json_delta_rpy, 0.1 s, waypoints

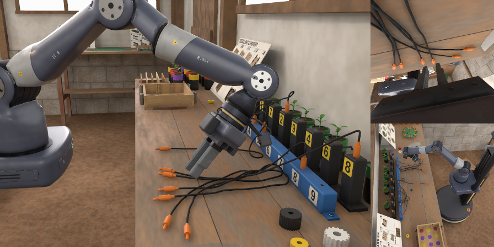R 492 -262 66, -62 -9 -78, 14 -99 0, 21. Base. Camera 391 -924 373, 12 95 -30, 99 -12 0

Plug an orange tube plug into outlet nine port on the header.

{"arm": {"position": {"x": -20.1, "y": 4.8, "z": -15.3}, "rotation": {"roll": -0.7, "pitch": 6.3, "yaw": 0.3}}, "base": {"forward": 0.3, "left": -0.2, "turn_left": 0.0}}
